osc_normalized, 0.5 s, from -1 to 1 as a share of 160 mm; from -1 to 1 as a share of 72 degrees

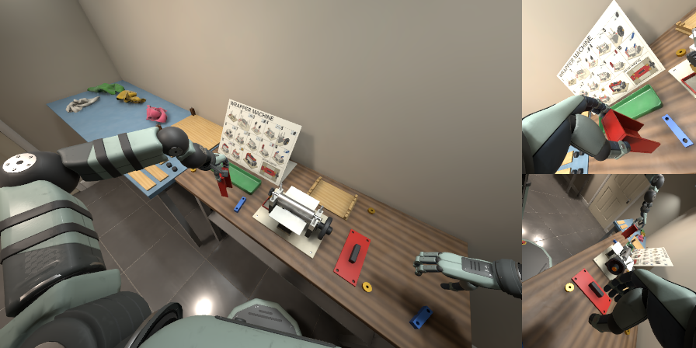R 297 -390 188, 0 0 -100, 43 90 1, 41, tips 13 12 104, 18 66 105, 3 66 105, -11 67 102. L 533 236 191, 0 0 -100, -100 6 0, 48, tips 13 -10 104, 20 -71 105, 6 -71 105, -8 -36 47. Base. Camera 131 12 685, 65 12 -75, 18 -98 0

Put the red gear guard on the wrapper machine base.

[-0.004, 0.008, 0.004, 0.000, 0.000, 0.000, -0.01, 0.000, 0.000, 0.000, 0.000, 0.000, 0.000, 0.000, 0.000, 0.000, 0.000, 0.000, 0.000, -0.004, 0.008, 0.000, 0.000, 0.000, 0.000, 0.17, 0.000, 0.000, 0.000, 0.000, 0.000, 0.000, 0.000, 0.000, 0.000, 0.000, 0.000, 0.000, -0.029, 0.337, -0.155]
